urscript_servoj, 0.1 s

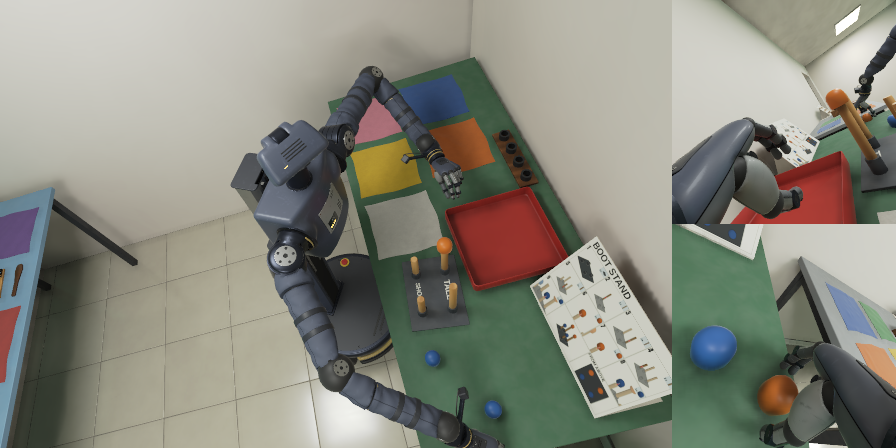R joints 78 50 -107 49 98 -29 5, 674 -495 22, -1 0 -100, 100 -10 -1, 74, tips 15 2 124, 24 91 125, 7 91 125, -10 40 66, -22 40 59. L joints 16 86 -54 115 -143 -32 -147, 444 242 156, 44 -64 -63, -48 43 -77, 44, tips 15 -17 124, 23 -76 125, 6 -77 125, -10 -40 66, -22 -39 59. Torso joints 699. Base. Camera 599 -632 1489, -33 43 -84, 93 31 -21
servoj([1.3531, 0.8790, -1.8602, 0.8545, 1.7148, -0.5005, 0.0924]) # right
rq_move(57) # right
set_thumb([0.015, 0.002, 0.124]) # right
set_index([0.024, 0.091, 0.125]) # right
set_middle([0.007, 0.091, 0.125]) # right
set_ring([-0.010, 0.040, 0.066]) # right
set_little([-0.022, 0.040, 0.059]) # right
servoj([0.2837, 1.4963, -0.9350, 2.0158, -2.4998, -0.5635, -2.5612]) # left
rq_move(138) # left
set_thumb([0.015, -0.017, 0.124]) # left
set_index([0.023, -0.076, 0.125]) # left
set_middle([0.006, -0.077, 0.125]) # left
set_ring([-0.010, -0.040, 0.066]) # left
set_little([-0.022, -0.039, 0.059]) # left
set_torso([0.699])
set_base([0.000, 0.000, 0.0000])

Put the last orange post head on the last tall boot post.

servoj([1.3540, 0.8798, -1.8614, 0.8561, 1.7133, -0.5002, 0.0942]) # right
rq_move(77) # right
set_thumb([0.015, 0.006, 0.124]) # right
set_index([0.024, 0.087, 0.125]) # right
set_middle([0.007, 0.087, 0.125]) # right
set_little([-0.021, 0.040, 0.058]) # right
rq_move(137) # left
set_little([-0.021, -0.039, 0.059]) # left
set_base([0.000, 0.000, -0.0004])
